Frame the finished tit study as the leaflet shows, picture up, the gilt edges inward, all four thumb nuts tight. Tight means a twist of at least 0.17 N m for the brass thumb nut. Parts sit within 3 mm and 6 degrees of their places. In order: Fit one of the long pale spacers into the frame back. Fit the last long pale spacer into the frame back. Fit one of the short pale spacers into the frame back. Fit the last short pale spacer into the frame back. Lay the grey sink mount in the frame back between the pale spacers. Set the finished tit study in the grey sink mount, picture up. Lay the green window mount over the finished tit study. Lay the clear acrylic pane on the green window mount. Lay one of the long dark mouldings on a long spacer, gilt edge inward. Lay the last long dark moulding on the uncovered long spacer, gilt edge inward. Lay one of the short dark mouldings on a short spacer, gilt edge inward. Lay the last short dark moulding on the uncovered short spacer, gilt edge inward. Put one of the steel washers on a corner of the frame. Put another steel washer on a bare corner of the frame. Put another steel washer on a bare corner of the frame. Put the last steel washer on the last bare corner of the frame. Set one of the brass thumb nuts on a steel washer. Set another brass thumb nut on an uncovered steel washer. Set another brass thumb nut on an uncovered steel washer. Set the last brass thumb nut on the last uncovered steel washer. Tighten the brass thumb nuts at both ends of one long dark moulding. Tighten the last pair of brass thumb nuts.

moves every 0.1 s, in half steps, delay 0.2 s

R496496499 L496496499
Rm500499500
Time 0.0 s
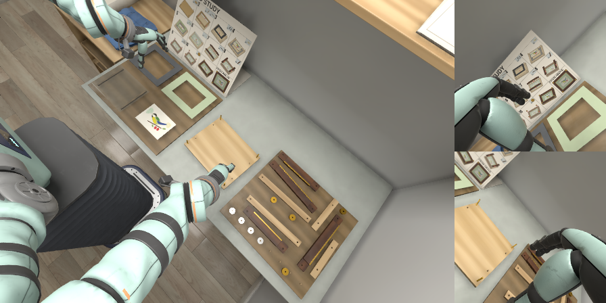C569 R505647280500600500566500575081t513490603i518589604m503590605e458556216 L454635374500600500434500425081t513510603i518411604m503411605e373587394

Ri498500500m500484499
Ri496500500m500463488 L497498501
Ri496500500m501453468
Ri497500500m502464463
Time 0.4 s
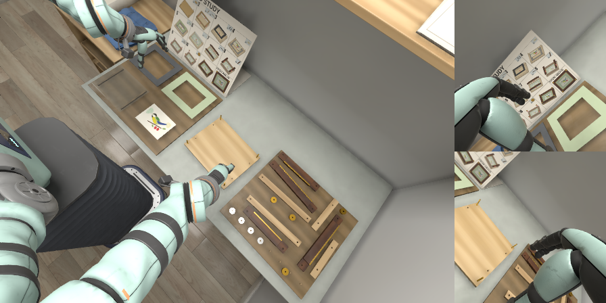C569 R505646280500600500566500575078t513490603i516589604m503572603e458555216 L454635374500600500434500425081t513510603i518411604m503411605e373587394

Rm501484473
Rm501496488
Rm500499494
R497498501m500500496
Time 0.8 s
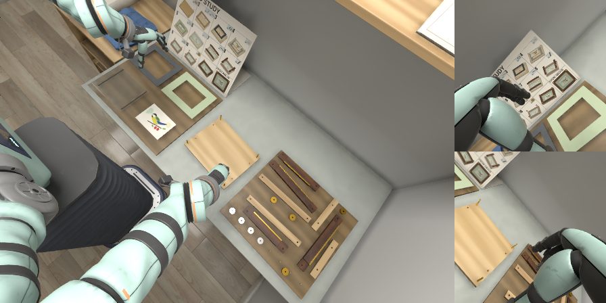C569 R505646280500600500566500575061t513489603i513589604m505537567e458555216 L454635374500600500434500425081t513510603i518411604m503411605e373587394

R518516502t500506501i500495501 L473504515500502500500
R549546507t500511501i500489501 L437516539500504500500
R568566508500502500500t500512501i500488501 L417524554500506500500
R574570509t500512500i500487500 L409528559500506500500
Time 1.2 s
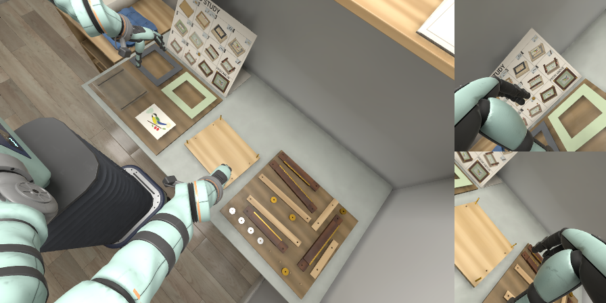C569 R510652281499600500566500575052t513495604i513583605m505537563e464563214 L448637378500600500433500426081t513510603i518411604m503411605e367589399

R575570508499502497500t500512500i500487500 L407526557500506500500
R574570505t500512500i500488500 L407526557500506500500
R573570507499502497500t500505500i500496500 L407526557499506502500
R574570509t501515498i501486498m500500498 L406526559499506502500
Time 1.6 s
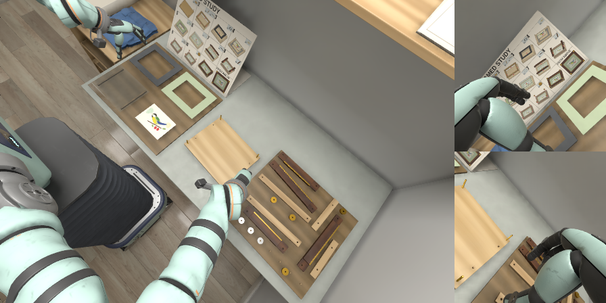C569 R529670283499600500567501574028t513511605i513566605m505537563e475591210 L426644392501600501429501430081t513510603i518411604m503411605e344593408

R574570509499502497500t500502500i500497500m500500499 L408526560499506502500
R574572509t500502500 L409528559499506502500
R575572511501502496500t500507499i500493499 L409528559500506500500
R576570509t499500500i499501500m500500501 L409526559500506500500
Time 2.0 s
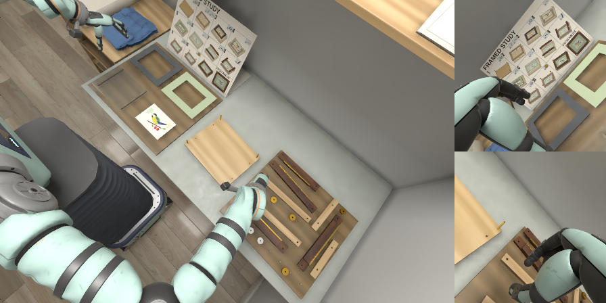C569 R543684284499600500568501574020t513516604i513561605m505537562e481616217 L409650403500600500426500433081t513510603i518411604m503411605e320597410

R553552505499502497500 L408526556500506500500
R522522503t500496501 L408526556500506500500
L431518540500504500500
L468506519
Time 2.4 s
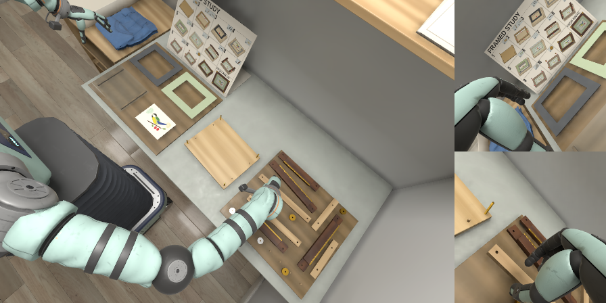C569 R555696286499600500568501573019t512517604i513561605m505537562e483629229 L390656416501600500422500437081t513510603i518411604m503411605e298595404

hold
L501498498
hold
hold
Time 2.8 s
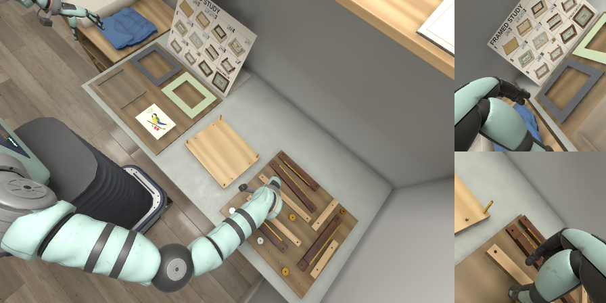C569 R555695286500600500568500573020t513516605i513561605m505537562e483629229 L386657418500600500422500437081t513510603i518411604m503411605e295595402

hold
R494492498 L495494497
R494492498
hold
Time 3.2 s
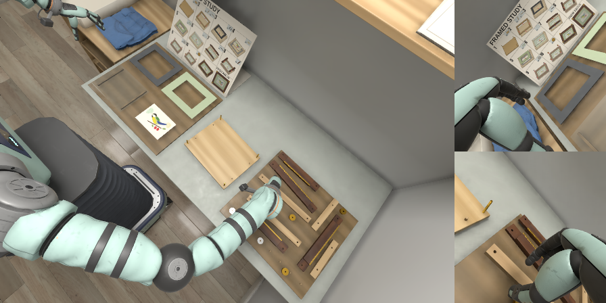C569 R555695286500600500569500573020t513516605i513561605m505537562e483628229 L386657418500600500422500437081t513510603i518411604m503411605e295594402

hold
hold
B503493500
B509480500
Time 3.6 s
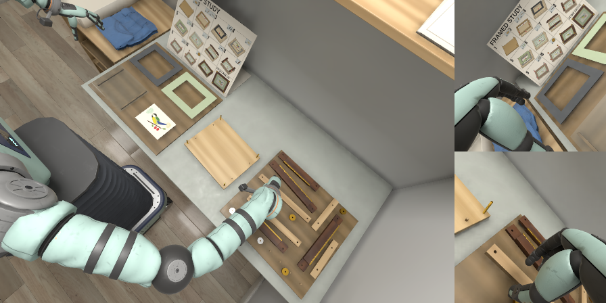C569 R555695286500600500569500573020t513516605i513561605m505537562e483628229 L386657418500600500422500437081t513510603i518411604m503411605e295594402

B515468501
B519462501
L516496494 B518463500
B513471500
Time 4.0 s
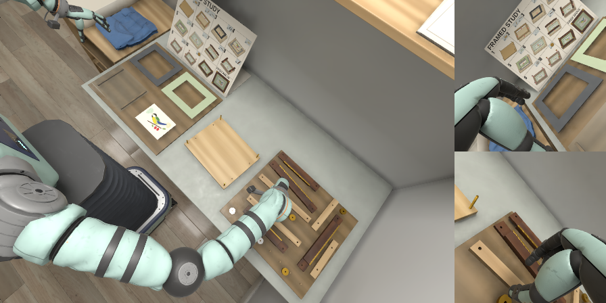C569 R567694283500600500568500573020t513516605i513561605m505537562e496629226 L398657414501600500422500437081t513510603i518411604m503411605e308594399

B506486500
hold
hold
hold
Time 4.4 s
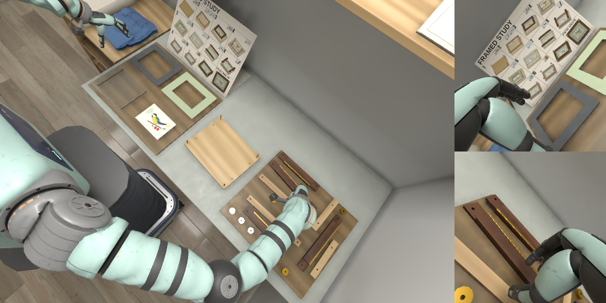C569 R577696280499600500568500573020t513516605i513562605m505537562e504627222 L408656412500600500422500437081t513510603i518411604m503411605e314594395

hold
hold
hold
hold
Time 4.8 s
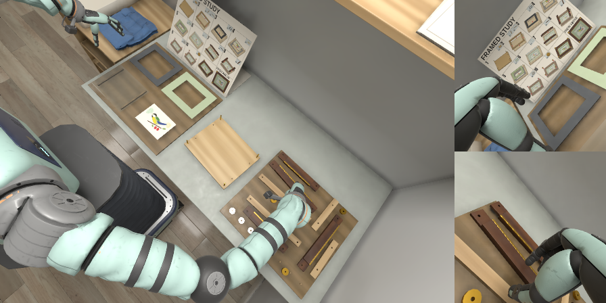C569 R576695280500600500568500573020t513516605i513562605m505537562e503628223 L407657413500600500422500437081t513510603i518411604m503411605e315594396

hold
hold
R494520501
R500550500
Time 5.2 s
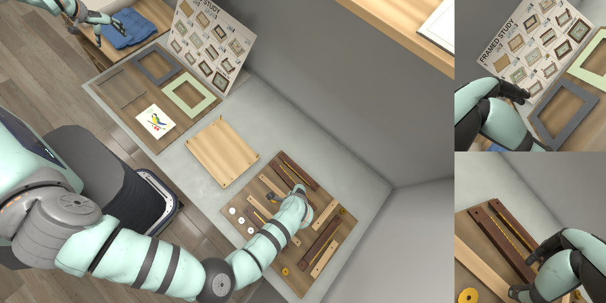C569 R575695280500600500568500573020t513516605i513562605m505537562e503628223 L406657412501600500422500437081t513510603i518411604m503411605e315594396

R503560499
R503556499
R498540499
R497522498
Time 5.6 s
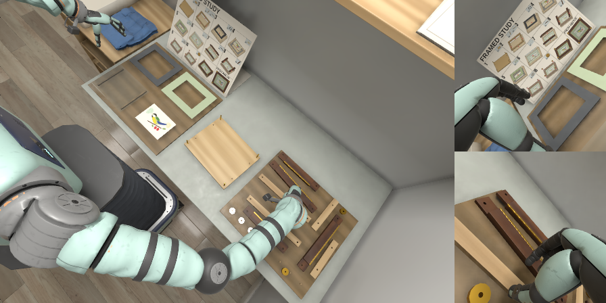C569 R576708280499600500568500573020t513516605i513562605m505537562e502636229 L407657412500600500422500437081t513510603i518411604m503411605e315594396

R497514498
R497514501t500505500i500498500
R498508499t500507500i500496500
R498502499i500496500
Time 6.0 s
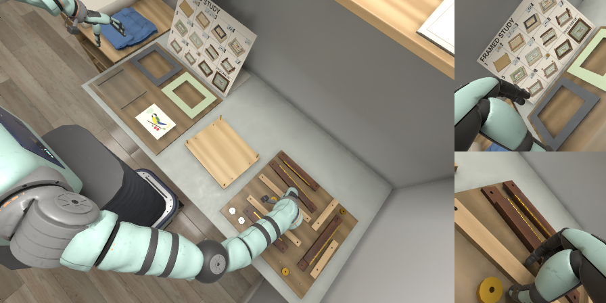C569 R575712280500600500568500573018t513518605i513561605m505537562e501639232 L406657412500600500422500437081t513510603i518411604m503411605e315594396

Rt500506500i500496500
R498498499t500505500i500496500
Rt500500499i500499500
Rt500504498i500496499m500500499
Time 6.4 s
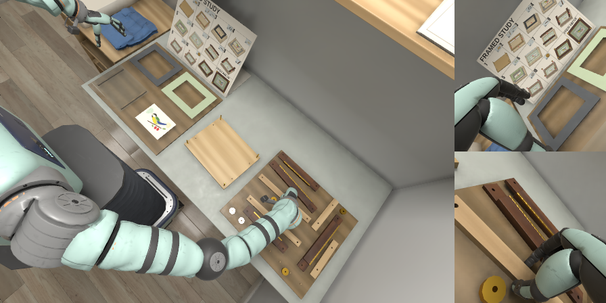C569 R576713280500600500568500573011t513524605i513558605m505537562e501640232 L406657412500600500422500437081t513510603i518411604m503411605e315594396

Rt500509497i501491498m500500497
Rt501512497i502488497
Rm500500497
R498496499m500500497
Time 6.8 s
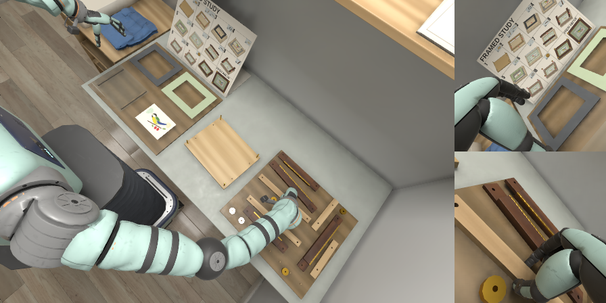C569 R576713280500600500568500573009t513525604i513556605m505537560e501640232 L406657412500600500422500437081t513510603i518411604m503411605e315594396

Rt501511497
Rm500500497
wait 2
R500486500m500500498
R500474500
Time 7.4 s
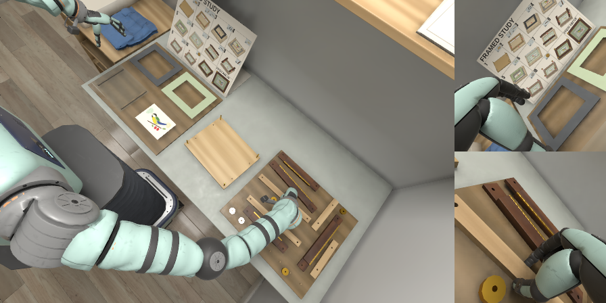C569 R576713280500600500568500573009t513525604i514556605m505537556e501640232 L406657412500600500422500437081t513510603i518411604m503411605e315594396

R498458499
R496448499m500501498
R496438499
R498438499
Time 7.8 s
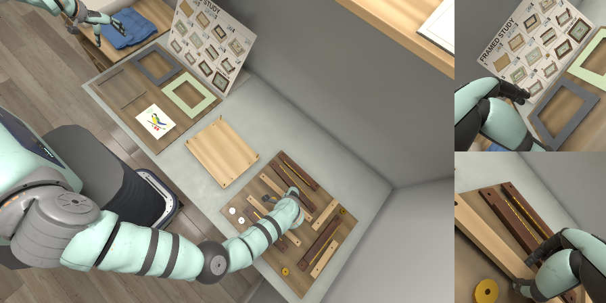C569 R576705280500600500569500573009t513525604i514556605m505537554e502635228 L406657412500600500422500437081t513510603i518411604m503411605e315594396

R498460499
R497484501
hold
hold
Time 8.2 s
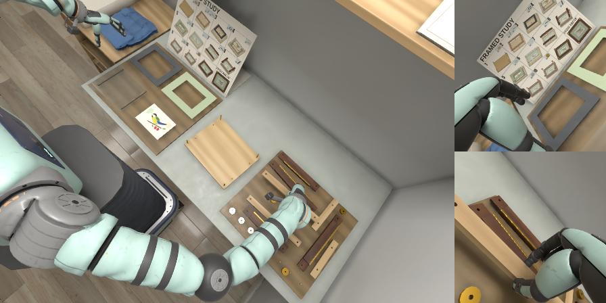C569 R576697280500600500568500573010t513525604i514556605m505538553e503630224 L406657412500600500422500437081t513510603i518411604m503411605e315594396

R471496536
R443494572499502497500
R433492587499504497500
R434492588500504500500
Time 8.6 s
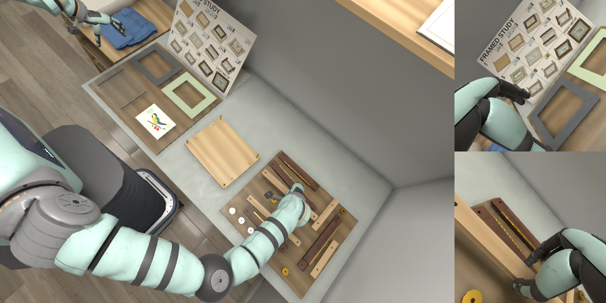C569 R572697285500600500569500573010t513525604i514556605m505538553e503629224 L406657412500600500422500437081t513510603i518411604m503411605e315594396

R435494587500504500500
R435494587501504498500
R434494585500504500500
R434494585500504500500
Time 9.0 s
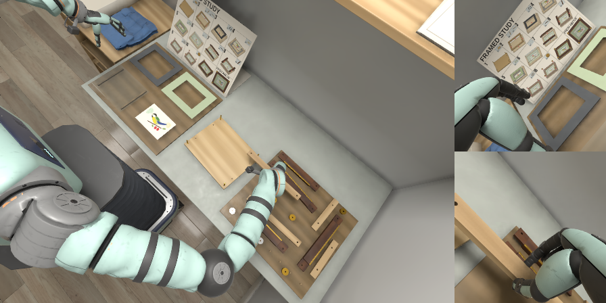C569 R556697307502600499571499570010t513525604i514556605m505538553e504632229 L406657412500600500422500437081t513510603i518411604m503411605e315594396

R434494585501504498500
R435494587501504498500
R436494585500504500500
R436496585498504499500e492524572
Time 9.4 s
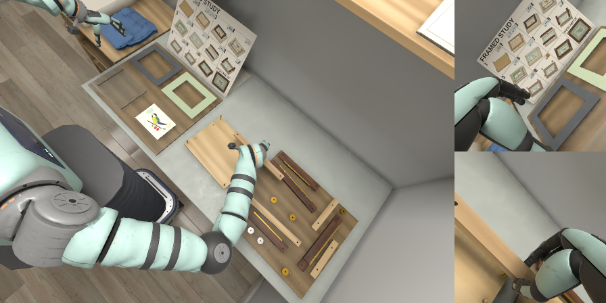C569 R542696326502600499573499568010t513525604i514556605m505538553e503639240 L406657412500600500422500437081t513510603i518411604m503411605e315594396

R442508574e487522569
R454516560501502498500e482524558
R473510532
R490502508
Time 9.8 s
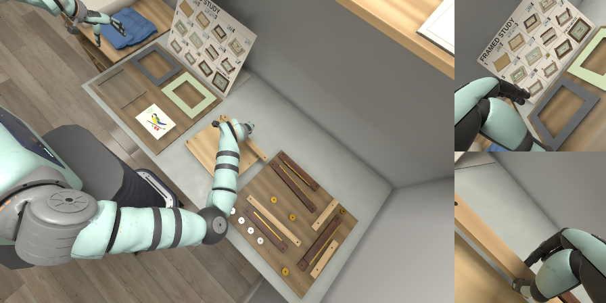C569 R531697341503600498575499566010t513525604i514556605m505538553e500645254 L406657412500600500422500437081t513510603i518411604m503411605e315594396

hold
hold
hold
hold
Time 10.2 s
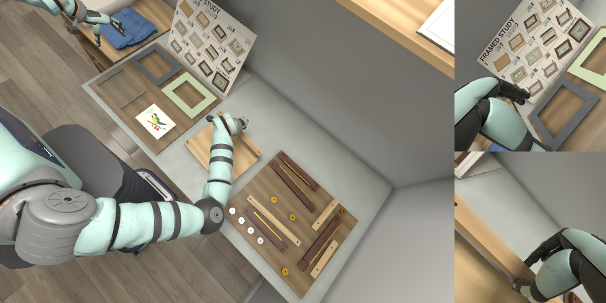C569 R529699344503600499575498566010t513525604i514556605m505538553e500645256 L406657412500600500422500437081t513510603i518411604m503411605e315594396

R501498498
hold
hold
hold
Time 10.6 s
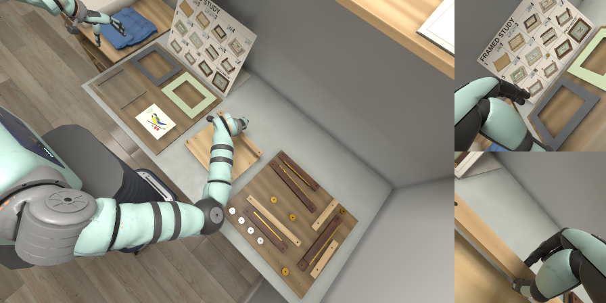C569 R529699344503600499575498566010t513525604i514556605m505538553e500645256 L406657412500600500422500437081t513510603i518411604m503411605e315594396

R499502497498502499500t502511497
R499506497497502498500
R501504498
hold
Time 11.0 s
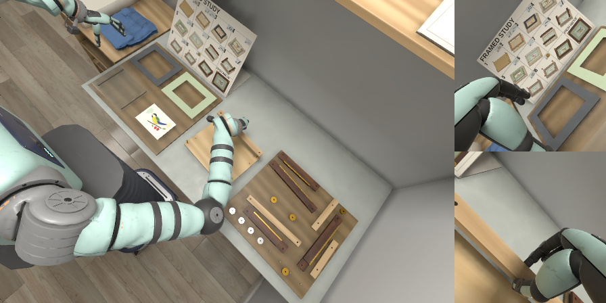C569 R529700344504600497576499565010t514525604i514556605m505538553e499646256 L406657412500600500422500437081t513510603i518411604m503411605e315594396

R498500499
R497502498
R498502496
R499502497
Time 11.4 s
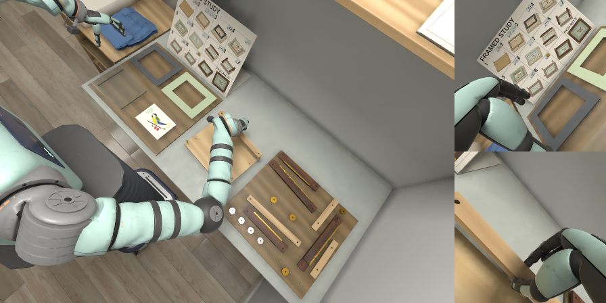C569 R529701344504600497576499565010t514525604i514556605m505538553e499646256 L406657412500600500422500437081t513510603i518411604m503411605e315594396

R501502498
R500502500502500501500
R499502497
R498502496502502501500
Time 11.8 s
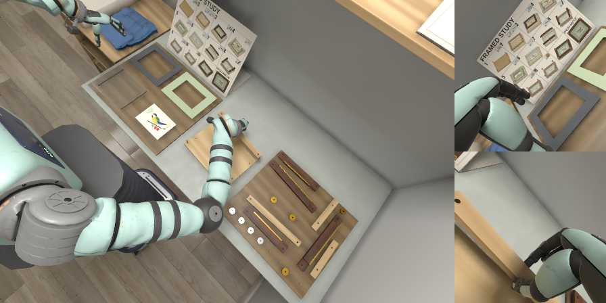C569 R530702344504600498576498565010t514525604i514556605m505538553e499646257 L406657412500600500422500437081t513510603i518411604m503411605e315594396

hold
hold
hold
R499498497
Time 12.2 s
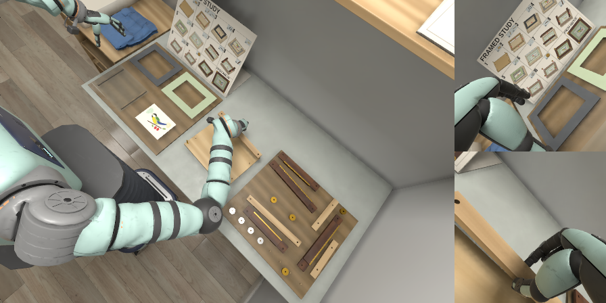C569 R529702344504600499576498565010t514525604i514556605m505538553e499647256 L406657412500600500422500437081t513510603i518411604m503411605e315594396

hold
R500496500
R498494499
R499494497
hold
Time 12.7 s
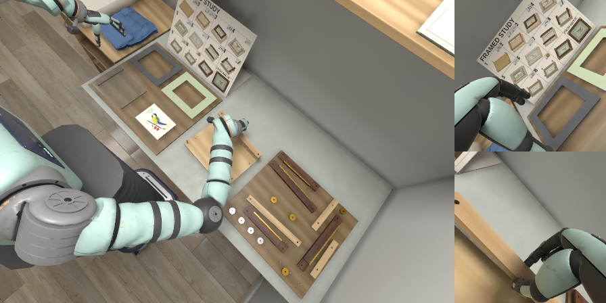C569 R529701344503600498576498565010t514525604i514556605m505538553e499647256 L406657412500600500422500437081t513510603i518411604m503411605e315594396

hold
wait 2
R498494499498494499500
R499492502496492499500
R499494502497494498500
